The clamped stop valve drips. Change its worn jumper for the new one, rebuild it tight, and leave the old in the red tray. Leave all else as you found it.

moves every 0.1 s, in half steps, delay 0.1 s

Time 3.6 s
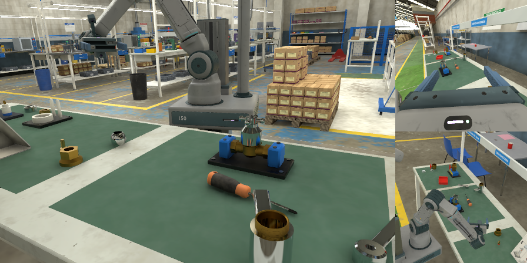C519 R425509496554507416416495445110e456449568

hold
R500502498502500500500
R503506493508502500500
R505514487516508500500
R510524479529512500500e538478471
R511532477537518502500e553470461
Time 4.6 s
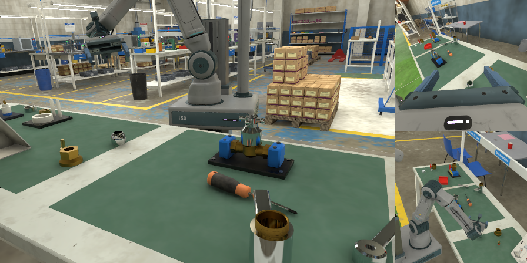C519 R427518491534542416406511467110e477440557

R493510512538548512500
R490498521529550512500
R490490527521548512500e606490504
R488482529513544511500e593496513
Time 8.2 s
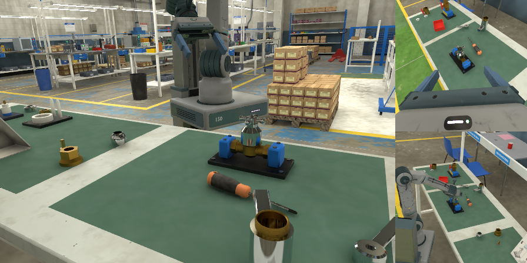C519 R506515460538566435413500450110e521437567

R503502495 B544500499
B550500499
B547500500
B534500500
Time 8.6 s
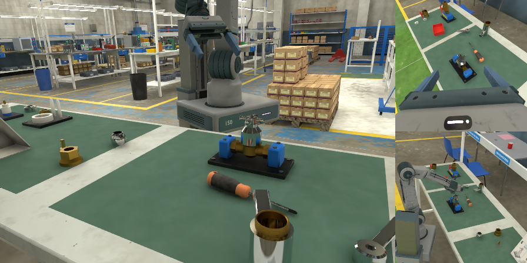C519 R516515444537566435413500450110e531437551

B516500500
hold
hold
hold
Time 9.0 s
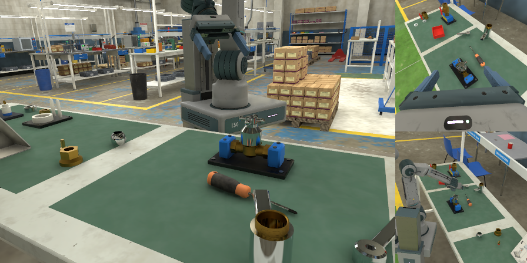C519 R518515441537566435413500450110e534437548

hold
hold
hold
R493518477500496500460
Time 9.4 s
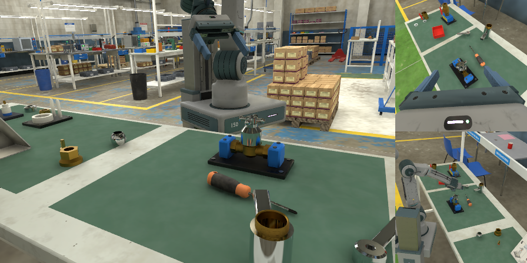C519 R518515441538566435413500450110e534437548

R487540454500490500460
R480562433502486500460
R479572427500484500480
R479576425500484500500
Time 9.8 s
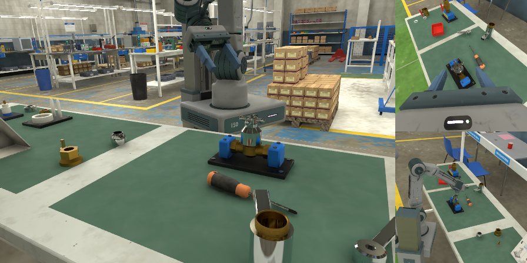C519 R515526429543566439418501443060e523437529

R476578423500484500500
R476578423498484500500
R479578425498484500500
R479578425498484499500
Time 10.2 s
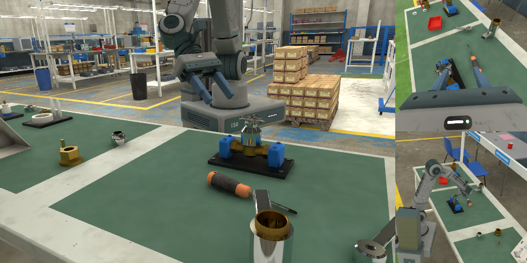C519 R511540415549566443425500434060e514442509

R479578425498484499500
R477578427498484499500
R479576435498486499500
R485568454498490499500
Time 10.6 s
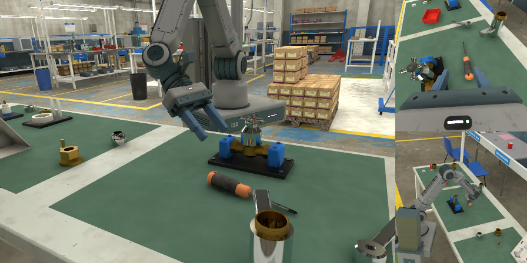C519 R506559398557565450434500425060e501459483

R492556475e469544464
R498532492
hold
hold
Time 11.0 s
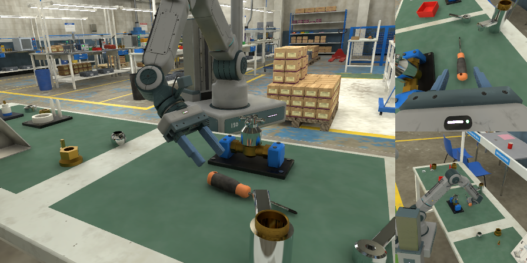C519 R505567395559564451435500424060e497465478

hold
hold
R506526492500498500496
R515550486
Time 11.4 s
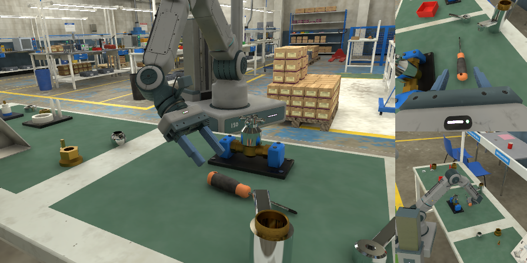C519 R505567395558564450435500424059e497465478

R524558478500498500500
R528544477
R524532480
R519522485
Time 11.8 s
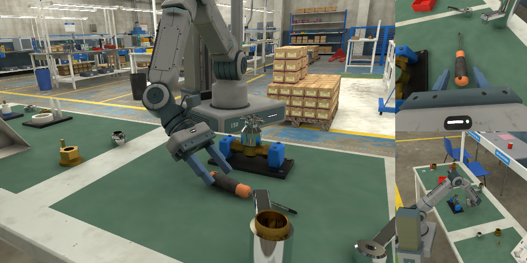C519 R510577391559564451436500423056e496472472

R510512491
hold
hold
hold
R500498500500500500472
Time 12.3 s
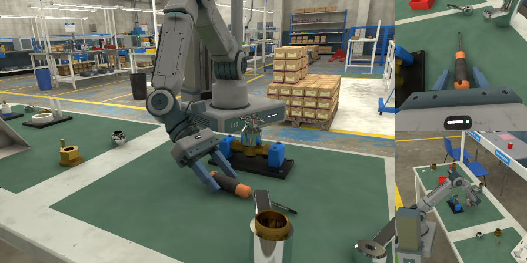C519 R512579389559564451436500423056e496474470

hold
hold
R500500500500500500492
R498484500
R499456502
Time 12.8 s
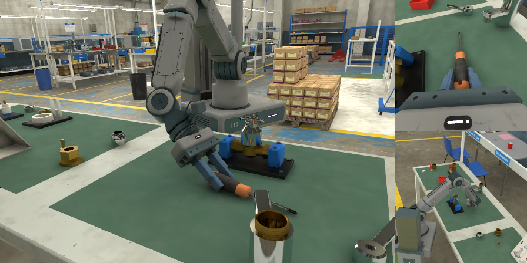C519 R512579389559564451436500423033e496473471

R495426513503498505500
R488412529507498511500
R480410546510498518500
R474414555513496522500
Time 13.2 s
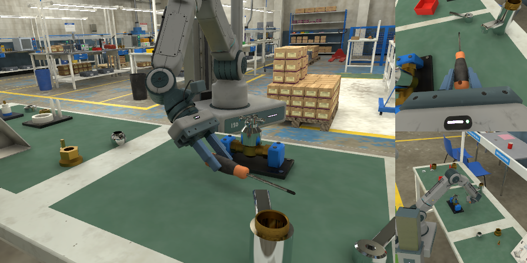C519 R510564393556569454437499422033e504461480

R470420564516494523500
R467428571518494527500
R463434578519494528500
R461442581521494530500
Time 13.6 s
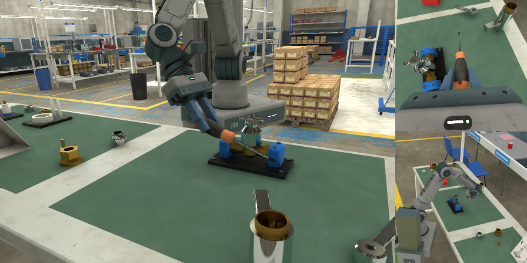C519 R504548407544582464440497420033e513449494

R460448583521494530500
R460454583522492532500
R460460585521492530500
R460468583523492530500
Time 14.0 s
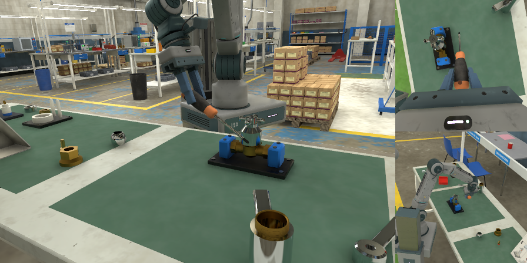C519 R496539422528593476444496417033e518444503

R460484583523492530500
R462506583525492529500
R480528564520494526500
R507546531514496517500
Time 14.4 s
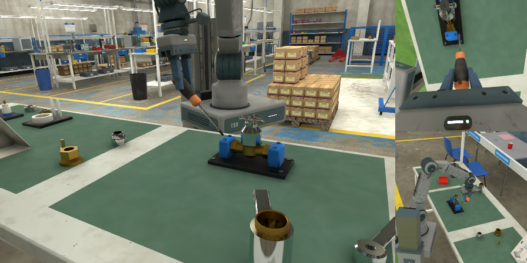C519 R487536441506600495450499414033e522440514

R535538500508496508500
R553510480505498503500
R560484468
R569476461
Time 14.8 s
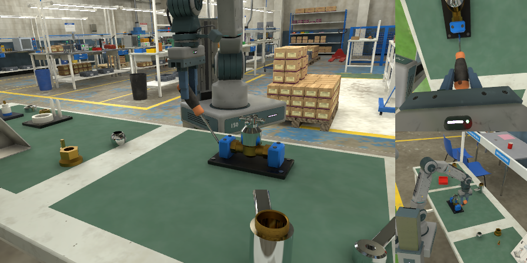C519 R494541441499600500451500413033e525440511

R569482461
R563488463
R554494469498500499504
R547498473
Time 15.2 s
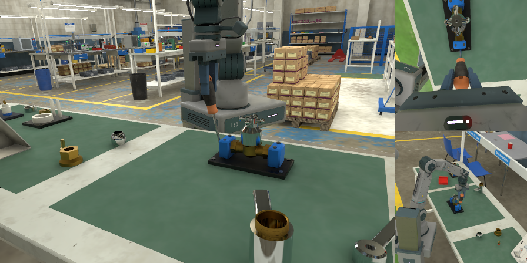C519 R508537433499600501451500413032e528441509

R533490482
R515470492
R498448500
R491432504
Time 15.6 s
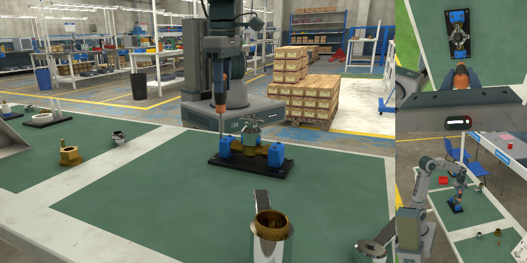C519 R513534430500600500451500413031e529441510

R489434505
R489442507
R491460506
hold
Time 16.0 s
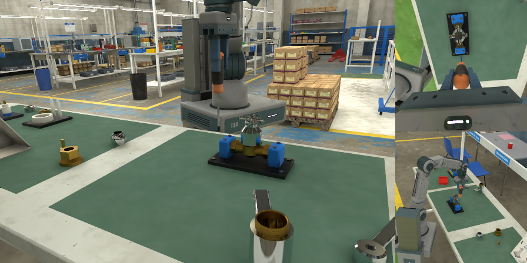C519 R511521431500600499451499413031e528439515

hold
hold
hold
R500470500500516500490
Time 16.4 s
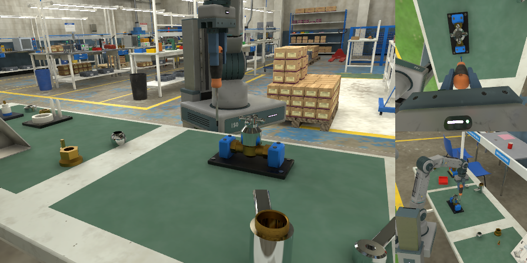C519 R511520431500600500451500413031e528439515

R505442497500534500500
R527432485500556500500
R553446473500574500500
R575468460500584500500
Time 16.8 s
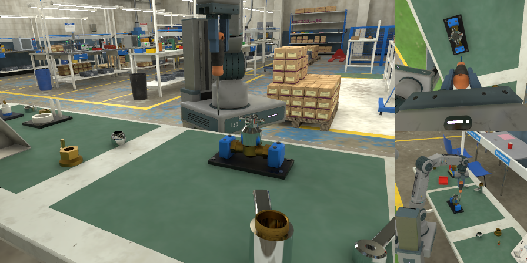C519 R514509430500600499428500431031e530439515

R581486459498582499500
R568502466498568499500
R546510477498550499500
R524510488500528498500
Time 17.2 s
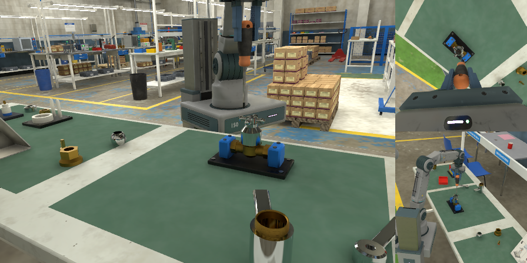C519 R528507423500600499404500472031e533441511

hold
hold
hold
hold
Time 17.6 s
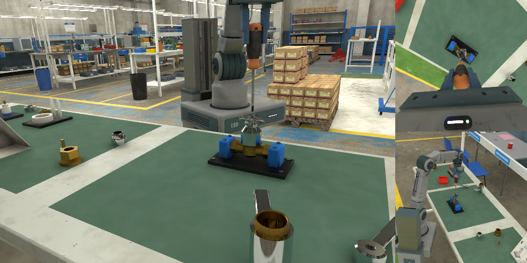C519 R531508421501600498401500484031e534441509

R497506497
R495512495
R495514495
R498514499
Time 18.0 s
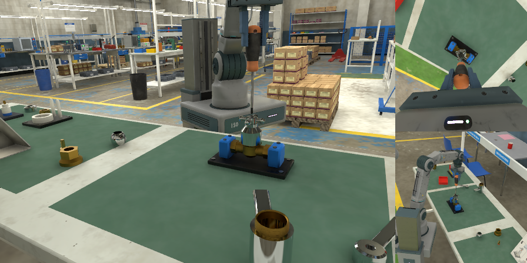C519 R530509420501600498401500484031e534441509

R500512500
R500512502
R500512500
hold
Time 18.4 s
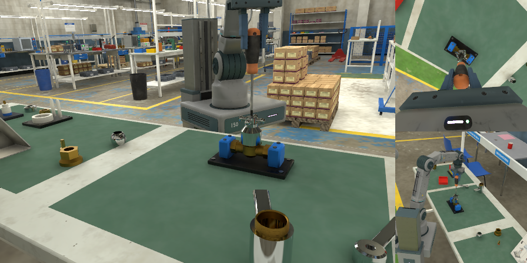C519 R530510421501600498401500484031e534441509

hold
R500510500500456502500e489500498
R500510500500412502500
R500508500500390500500
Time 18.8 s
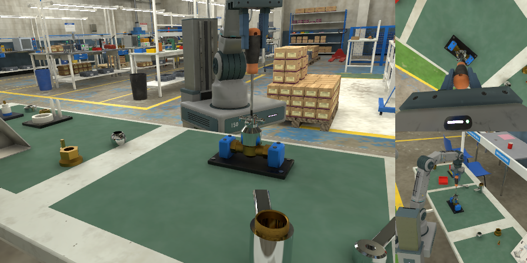C519 R530510421501600498410500456031e532441509

R500508498500388500500
R500510500500388502500
R500508500500388500500
R498506500500388500500
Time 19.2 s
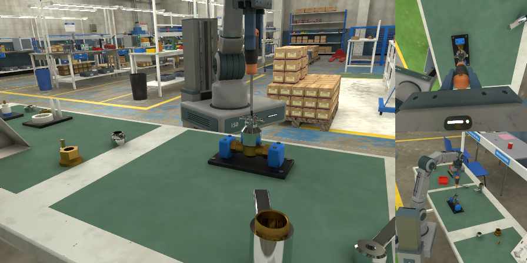C519 R531511421502600499468500405031e531441508

R498506499500388500500
R500506498500388502500
R498506499500386502500
R498506499498386500500
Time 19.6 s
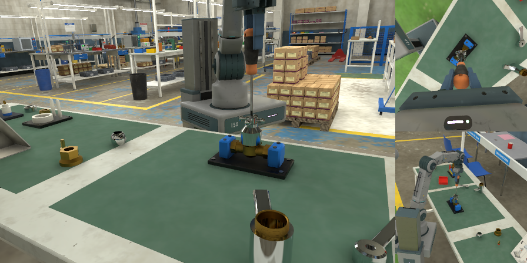C519 R531511421502600502545501411031e530442507

R498506499498388500500
R498506499498388500500
R500506498498388500500
R500506498498388500500
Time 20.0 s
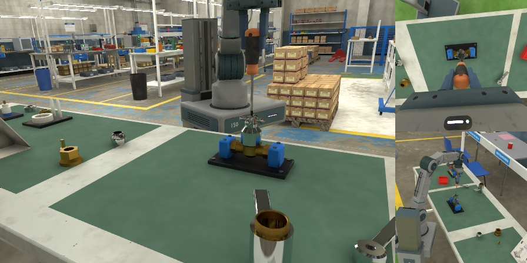C519 R530511421501600503595500470031e529442506

R500506498498388500500
R499506496498386500500
R499506496498386500500
R499506496498388500500
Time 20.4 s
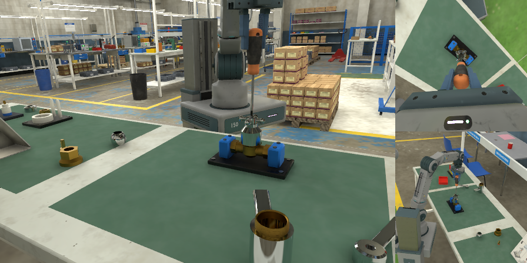C519 R530511421499600503592500538031e528442506

R500506498498388500500
R500506498498388500500
R499506496500388498500
R499506496500388500500e484500502
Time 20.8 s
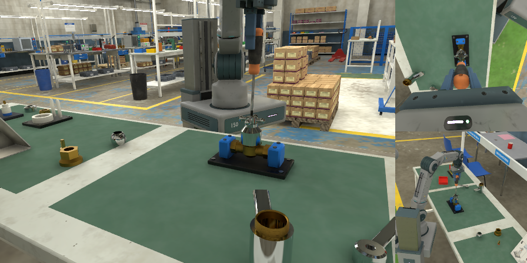C519 R530511421497600501538500592031e527442507

R500506498500386500500
R500506498498386499500
R500506498500388498500
R501506498500388500500
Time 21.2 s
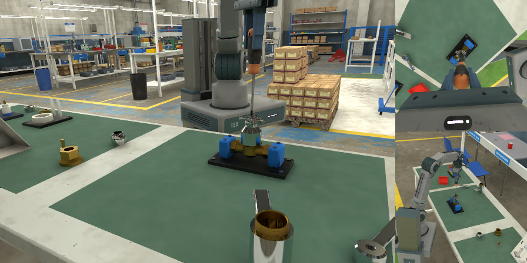C519 R530511421498600499452500587031e524442508

R501506498500388500500
R500506500500388500500
R500506500500394500500
R500506500500430500500
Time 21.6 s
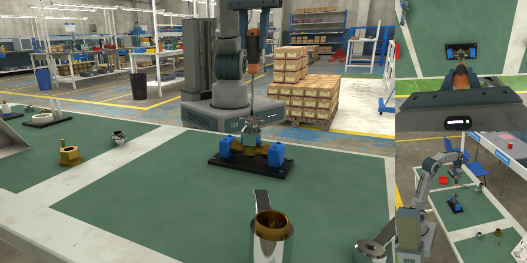C519 R530511421499600498404500528031e522442508

hold
hold
hold
R500496498500508500500
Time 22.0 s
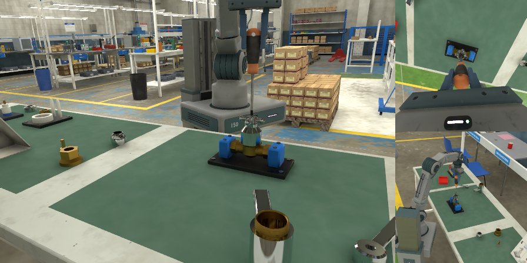C519 R530511421499600498401500516031e522442508

R498488499500520500500
R498486500500554500500
R500492502500588500500
R500498500500606500500
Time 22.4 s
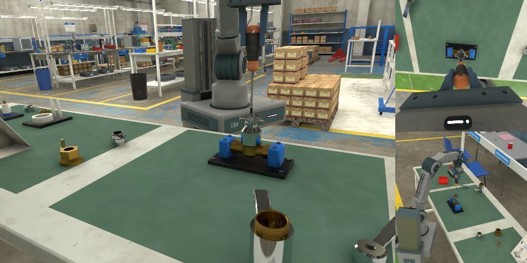C519 R530509421499600498414500550031e523441509

R500500498500610500500
R498500500500610500500
R500500502500610500500
R500500502500610500500
